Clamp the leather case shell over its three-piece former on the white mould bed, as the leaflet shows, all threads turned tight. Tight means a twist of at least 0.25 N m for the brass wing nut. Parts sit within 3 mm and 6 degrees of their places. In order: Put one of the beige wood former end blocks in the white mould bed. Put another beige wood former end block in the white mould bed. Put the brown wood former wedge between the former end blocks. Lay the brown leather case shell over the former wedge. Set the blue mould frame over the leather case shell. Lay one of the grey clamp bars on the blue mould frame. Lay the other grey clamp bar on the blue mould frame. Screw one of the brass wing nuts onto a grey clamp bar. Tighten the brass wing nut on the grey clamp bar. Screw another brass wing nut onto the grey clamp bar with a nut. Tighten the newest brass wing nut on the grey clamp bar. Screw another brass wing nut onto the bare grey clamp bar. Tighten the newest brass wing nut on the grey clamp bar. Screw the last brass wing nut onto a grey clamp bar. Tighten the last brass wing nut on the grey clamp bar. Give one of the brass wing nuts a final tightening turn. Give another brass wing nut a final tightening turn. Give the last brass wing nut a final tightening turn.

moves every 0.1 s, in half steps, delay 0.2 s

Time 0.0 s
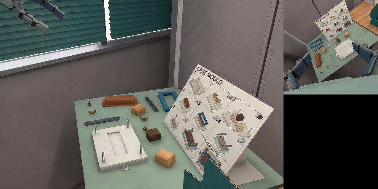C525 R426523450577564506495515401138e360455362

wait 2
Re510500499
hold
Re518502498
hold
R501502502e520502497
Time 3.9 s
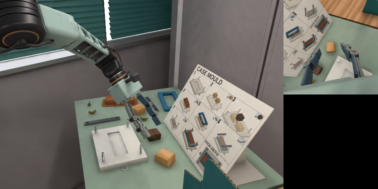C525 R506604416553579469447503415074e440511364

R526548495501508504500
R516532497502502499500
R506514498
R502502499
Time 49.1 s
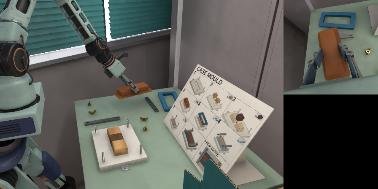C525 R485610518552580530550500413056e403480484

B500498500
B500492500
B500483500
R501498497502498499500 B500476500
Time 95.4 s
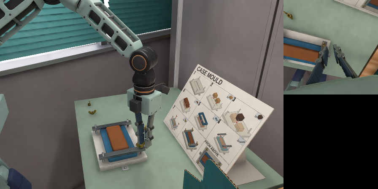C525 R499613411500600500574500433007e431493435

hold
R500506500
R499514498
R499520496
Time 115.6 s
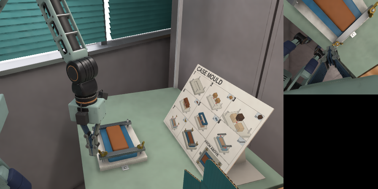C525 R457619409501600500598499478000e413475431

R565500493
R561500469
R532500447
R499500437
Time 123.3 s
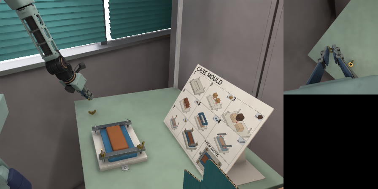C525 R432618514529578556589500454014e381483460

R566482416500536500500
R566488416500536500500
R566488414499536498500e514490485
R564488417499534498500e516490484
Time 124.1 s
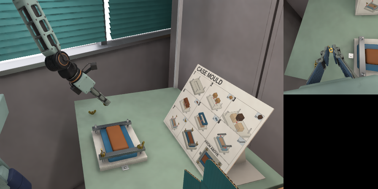C525 R457611480552577537557501418014e385476452

R560500429498532501500
R554508441499526498500
R540520463499516498500
R526526483
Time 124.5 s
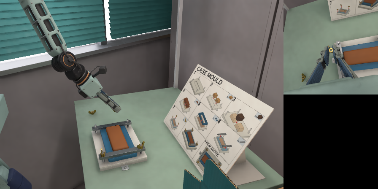C525 R471610463559578523536501407014e390476450

R513518495500502500500
R504506499
hold
hold
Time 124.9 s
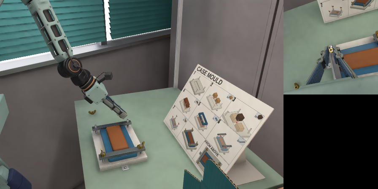C525 R476614459560578520531500405014e395481453

R511502502499500498500
R520504504
R523506505
R516506505
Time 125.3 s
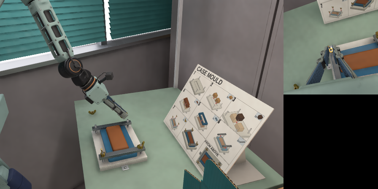C525 R478615460561577519531500405014e396482454

R509506501
R502508499
R500510500
R500510500
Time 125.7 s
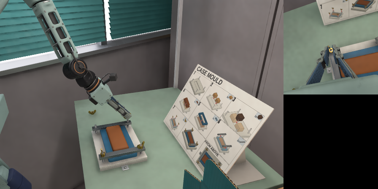C525 R480616460561577519531500405014e398484455

R501512502
R500512500
hold
hold
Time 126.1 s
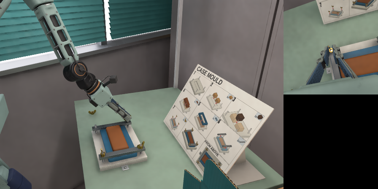C525 R480619460561577520531500405014e399485456

R500504500498500501517
hold
R500502500500500500500
hold
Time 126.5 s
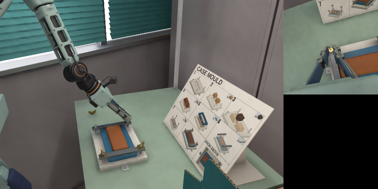C525 R480619460560577519531499405028e399486457

R500498500501500502500
R501496502496500514500
R501490502491500529500
R501486497488500534500
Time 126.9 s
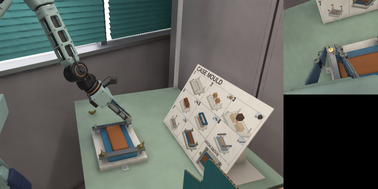C525 R480619461557580518531500405031e401484454

R503482497489500536500
R506482498489500536500
R509480497488500534500e574496394
R512484492488500534500
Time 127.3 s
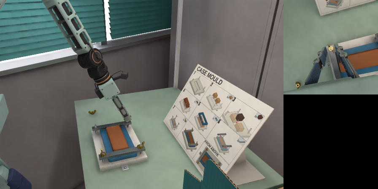C525 R480617460538592511530499405031e411477438

R516488486491500535500
R524494477491500537500
R526498476491500535500
R516502486494500521500
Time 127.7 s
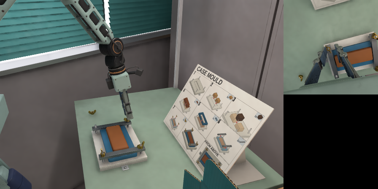C525 R483613458514599503530499405031e425478420

hold
hold
R500500500500500500500
hold
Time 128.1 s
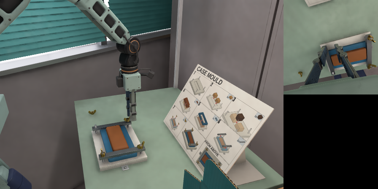C525 R486613455501600500530499405031e433485415

R500500500500500500469
hold
hold
hold
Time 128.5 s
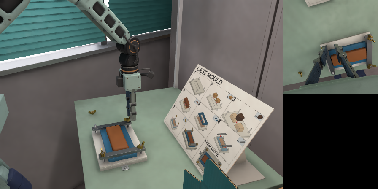C525 R486613455500600500530499405019e433485415

hold
hold
R498506501
R496516501503500501500
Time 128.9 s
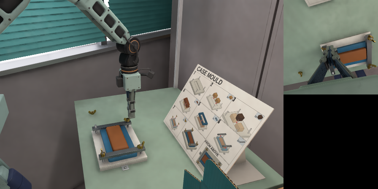C525 R486613455501600500530499405000e433485415

R497520503
R501518502
R486514496
R458508487
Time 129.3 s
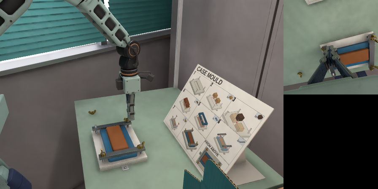C525 R486616456500600501530501405000e434486415

R444502498
R453500529
R472502554
R495502565
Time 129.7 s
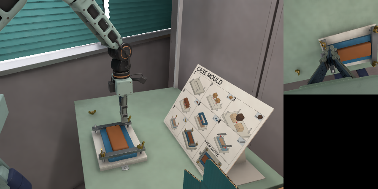C525 R477618455500600501530501405000e432483415

R524500557
R553500537
R562500508
R554500473
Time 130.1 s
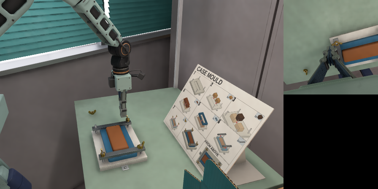C525 R478618467500600500530500405000e432486422

R532500445
R508500432
R481502437e485472475
R450502458
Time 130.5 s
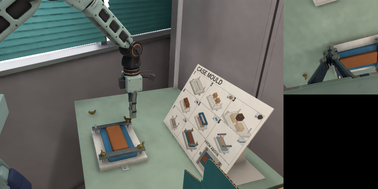C525 R488618459500600501530501405000e437489417

R437500490
R445500525
R466500554
R487502568
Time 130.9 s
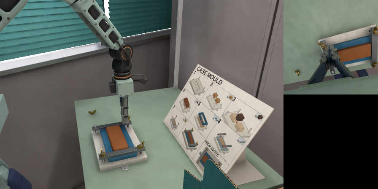C525 R478618455501600501530501405000e432484415

R517500562
R547500539
R560500509
R557500476
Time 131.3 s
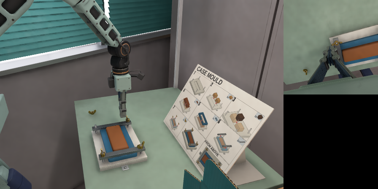C525 R478618467500600500530500405000e432486422

R538502449
R515500433
R484500436
R452500457
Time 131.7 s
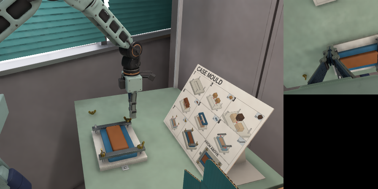C525 R488618462500600501530501405000e437490420

R437502490
R442500522e475482526
R462500549
R483500567
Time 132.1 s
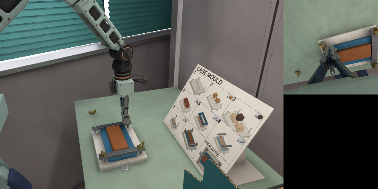C525 R478618455501600501530501405000e433484415

R513500563
R546502541
R561500513
R559500482
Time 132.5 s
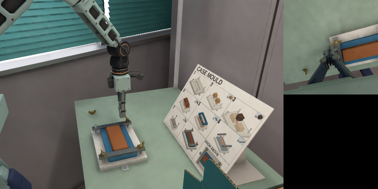C525 R477618467500600500530500405000e432486422

R541500452
R520502434
R491502436
R455500456
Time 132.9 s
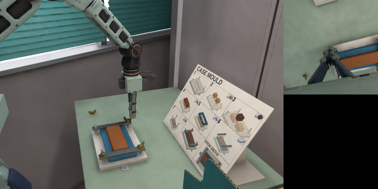C525 R488619462500600501530501405000e437490420

R439500487
R438500517
R459500546
R477502563e491508543
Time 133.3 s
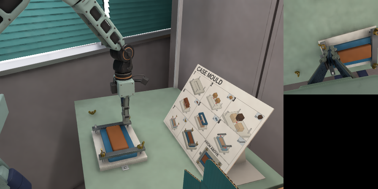C525 R479619455501600501530501405000e433485415

R508500561
R542500543
R562500515
R563500487
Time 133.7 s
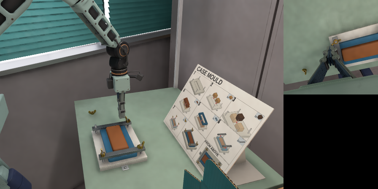C525 R477619466500600500530500405000e431485422

R546502457
R525500437
R495500436
R460500457
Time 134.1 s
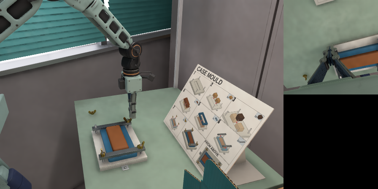C525 R488619460500600501530501405000e437490418

R452498478
R471496491
R493486498
R500474500
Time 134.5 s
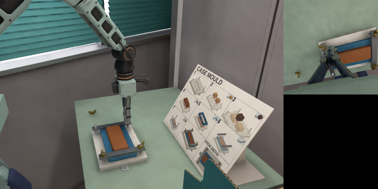C525 R481619454500600501530501405000e434485415

R500474500
R500486500
hold
hold
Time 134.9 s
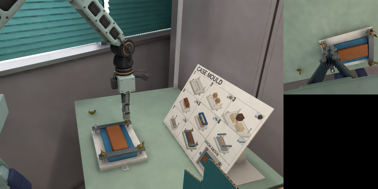C525 R481614454500600501530501405000e431482414

hold
R489484510501502496540
R472470524502506489540
R451476542506510481540
R437494556507512477532
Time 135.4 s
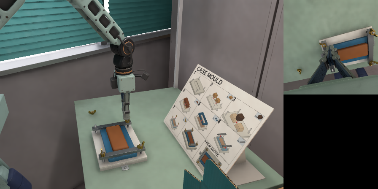C525 R480613455501600501530501405001e430481414

R427504563506512475500
R423508566505514473500
R428512563504514475500e413490585
R433512559503512478500e413500580
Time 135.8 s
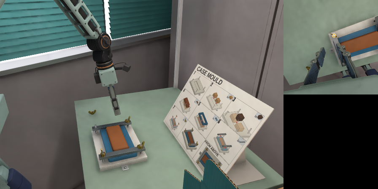C525 R465611468521598505521500402044e410472429

R435512556503512478500e407508580
R433512559502512476500e400516579
R432512559502514476500e399524575
R428512563502514474500e392534573
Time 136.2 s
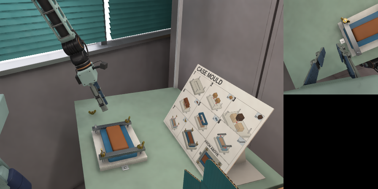C525 R453613479536593505513500401043e396472442

R430514562502514474500e394542568
R435520556502512476500e410548558
R450524545502510480500
R472528531500506487500
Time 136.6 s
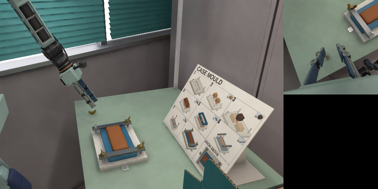C525 R438616492553585501503499400043e374479457

R489528517
R498518505
hold
hold
